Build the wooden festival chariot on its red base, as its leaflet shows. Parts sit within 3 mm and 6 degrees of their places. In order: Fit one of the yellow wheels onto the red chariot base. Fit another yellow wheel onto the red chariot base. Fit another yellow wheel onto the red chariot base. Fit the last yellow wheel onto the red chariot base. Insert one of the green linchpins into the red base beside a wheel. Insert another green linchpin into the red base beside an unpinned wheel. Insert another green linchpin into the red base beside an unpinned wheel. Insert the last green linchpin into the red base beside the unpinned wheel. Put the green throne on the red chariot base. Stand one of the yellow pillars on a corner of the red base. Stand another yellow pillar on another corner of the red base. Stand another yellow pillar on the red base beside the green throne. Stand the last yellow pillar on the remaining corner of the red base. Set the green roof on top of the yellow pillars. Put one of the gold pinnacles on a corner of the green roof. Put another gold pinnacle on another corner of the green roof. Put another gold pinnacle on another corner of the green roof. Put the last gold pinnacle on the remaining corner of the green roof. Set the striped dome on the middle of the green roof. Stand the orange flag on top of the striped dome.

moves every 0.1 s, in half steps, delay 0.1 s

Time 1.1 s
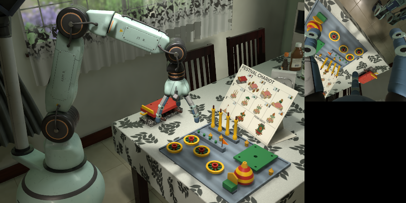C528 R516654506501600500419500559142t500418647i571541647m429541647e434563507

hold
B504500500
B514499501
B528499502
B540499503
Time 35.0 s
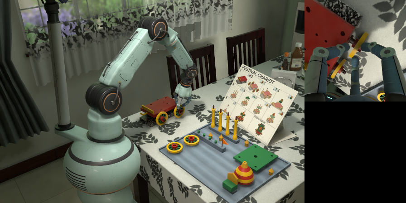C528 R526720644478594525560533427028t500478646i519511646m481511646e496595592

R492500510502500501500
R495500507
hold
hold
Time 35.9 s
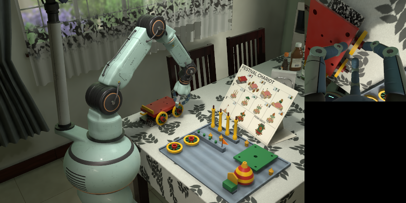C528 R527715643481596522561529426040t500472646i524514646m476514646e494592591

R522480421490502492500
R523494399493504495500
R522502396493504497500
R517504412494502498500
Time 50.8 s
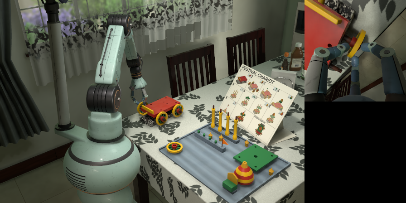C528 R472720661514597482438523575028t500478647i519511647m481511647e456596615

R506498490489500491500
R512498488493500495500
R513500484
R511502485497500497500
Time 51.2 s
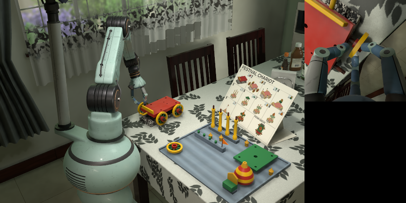C528 R474720659521594475440533573028t500478647i519511647m481511647e456597616

R508500490
R505500493
hold
hold
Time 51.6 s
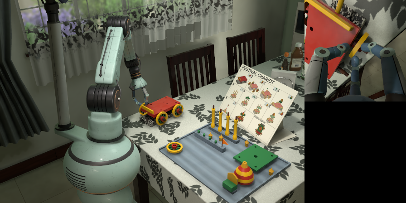C528 R476720657522594474441534573028t500478647i519511647m481511647e456596616

hold
R497488503503500503500t500494500i506503500m494503500
R495474507507500505500i507503499m493504499
R499464497510508506500i505503500m495503500
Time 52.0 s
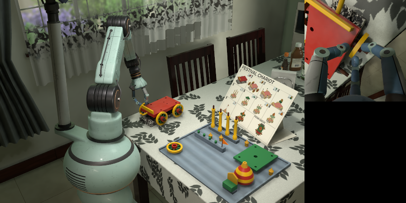C528 R475718657520595475440532573033t500475647i521512647m479512647e456594614

R505462483513518505500i502501500m498501500
R521468455514534502500
R538474429513552499500
R551476409514566497500
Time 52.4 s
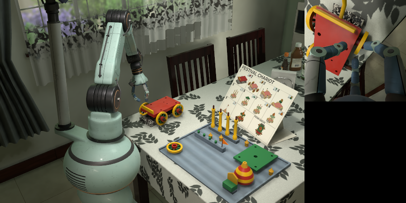C528 R478711650514597482455523587040t500472647i525514647m475514647e460584603

R555476400513570495500
R553482399512570496500
R549490408512564498500
R540496426507552499500
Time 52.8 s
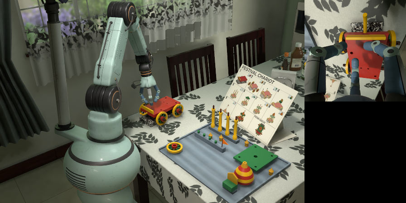C528 R490707629508599487505513599040t500472647i524514647m475514647e466575589

R530498443505540498500
R529502447503538499500
R534504440504544500500
R538504431504550500500
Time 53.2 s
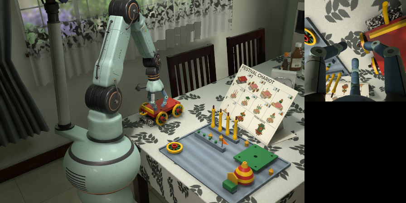C528 R497707616504599489538509592040t500472647i524514647m475514647e469572582

R540504426504552500500
R532504440504542500500
R528504449504536502500
R530508443502542501500
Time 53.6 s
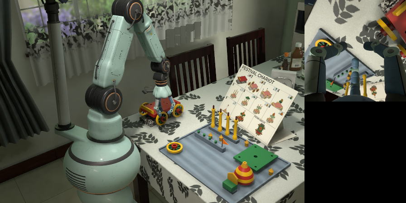C528 R505708602500600493567505574040t500472647i524514647m475514647e473571575

R538514429502552501500
R546524417503560503500
R549532408503564503500
R550538406500566504500
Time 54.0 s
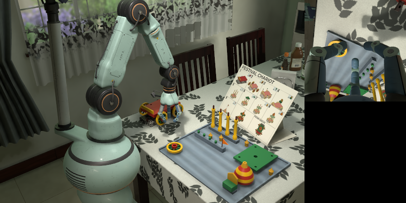C528 R514712585495600496591506540040t500472647i524514647m475514647e483573570

R548540412500564504500
R542542420500556504500
R535542437499544502500
R519538465499526502500
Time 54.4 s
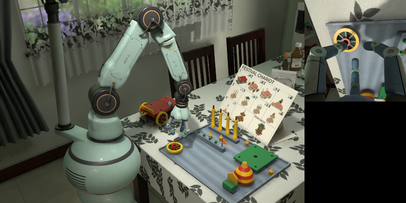C528 R524721567490600501599510497040t500472647i524514647m475514647e497580563

R507530488498510499500
R501518498
hold
hold
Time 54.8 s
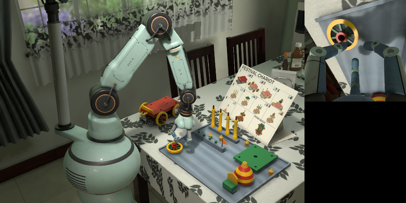C528 R525726564490600501599510488040t500472647i524514647m475514647e501583562

hold
Rt500477500i490494500m510495500
Rt500468501
Rt500468500
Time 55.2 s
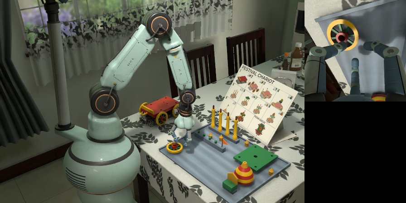C528 R525726564490600501599510488042t500462648i521512647m479512647e501583563

Rt500477499
Rt500484499
Rt500490499
hold
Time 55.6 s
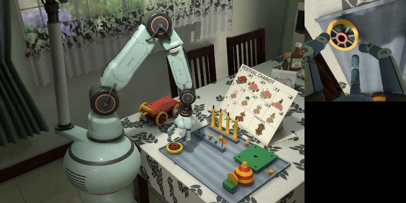C528 R525726564490600501599510488053t500431647i515508647m485509647e501583563

hold
hold
R499512502
R499526502502500501500
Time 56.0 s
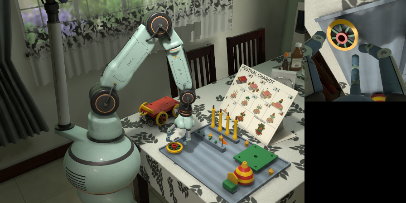C528 R525727564491600501599509488055t500428647i515508647m485509647e502584563

R499534502
R498536499
R496528500
R493520501
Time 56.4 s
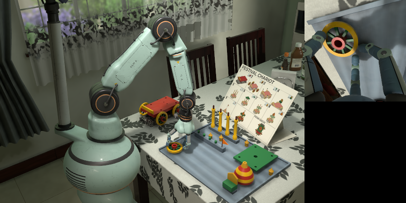C528 R525734564490599501599510489055t500428647i515508647m485509647e507589564

R493512501
R494508500t500497500
Rt500499500
Rt500501500
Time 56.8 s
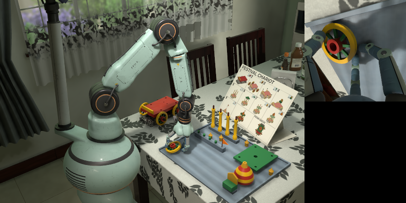C528 R523736564490599501599510489056t500426647i515508647m485509647e508590564

hold
Rt500501500
Rt500496499
R499500502t500511501i502501500m498501500
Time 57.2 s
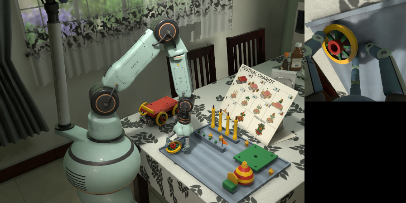C528 R523736564490599501599510489055t500427647i515508647m485509647e508590564

R497500501500498504500t500522500
R496500500502498516500t500523500
R497498501504500536500t500517499m499500500
R503496499504502552500t500512500
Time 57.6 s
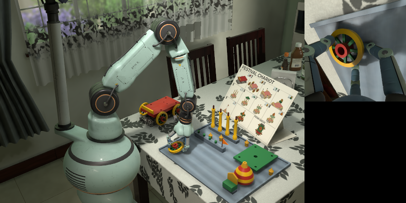C528 R522736565477597503597524490043t500449647i516509647m483510647e511593563

R507494499506500557500t500512500
R510492498505500550500t500512500
R510484498503500529500t500512500
R504478500502500512500t500512500
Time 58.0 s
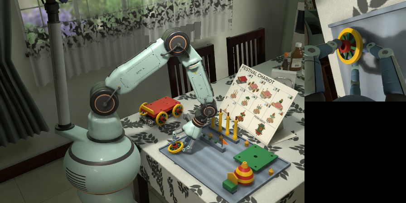C528 R523733564446584506583555491034t500463647i516509647m483510647e519603560

R495472502t500512500
R487470501499500497500t500513500
R484470502500500496500t500502499i497499499m503498499
R481474503500500496500t500500499i501500500m500500499
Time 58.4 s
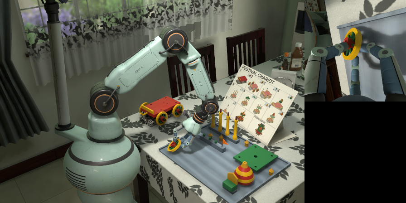C528 R521727564446584506584554491025t500477647i516509647m483510647e515597560

R481478503t500502499i498499499m502499499
R484484502t500508499i495497498m505497498
Rt500511497i491495495m509495496
Rt500499501i502501501m498501501
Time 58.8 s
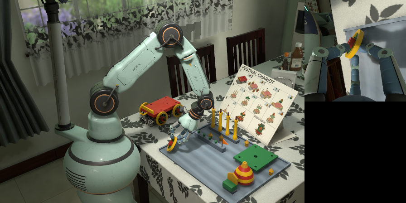C528 R518724565447585506584553491014t500482645i512507645m488507645e512593560

R500500500t500499501
Rt500498502i508504503m492504503
Rt500503501i498499501m501499501
Rt500504500
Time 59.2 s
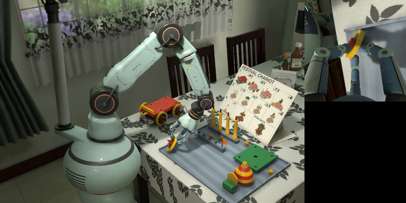C528 R518724565447585506584553491022t500481647i516510647m484510647e512593561

Rt500505500
Rt500505500i495497500m504497500
Rt500500499i496497500m504498500
Rt500499500i495497500m500500499
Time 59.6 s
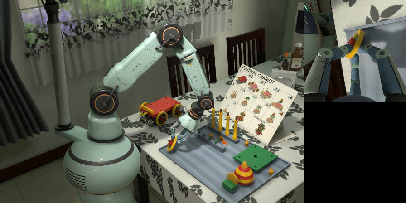C528 R518724565447585506584553491013t500484647i511507647m488507647e512593560

Ri495496499m499500499
Rt500505498i497498498m503498498
Rt500510497i495496496m508495497
hold
